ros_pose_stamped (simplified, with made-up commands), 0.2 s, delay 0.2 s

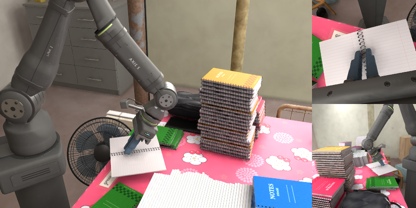R 290 -186 64, -54 19 -82, 32 95 0, 10. Camera 14 -957 679, 39 78 -48, 89 -46 -4
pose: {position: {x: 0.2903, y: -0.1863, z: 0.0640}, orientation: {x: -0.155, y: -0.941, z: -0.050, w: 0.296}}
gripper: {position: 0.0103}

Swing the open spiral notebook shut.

pose: {position: {x: 0.2760, y: -0.1843, z: 0.0582}, orientation: {x: 0.200, y: -0.933, z: 0.065, w: 0.292}}
gripper: {position: 0.0000}
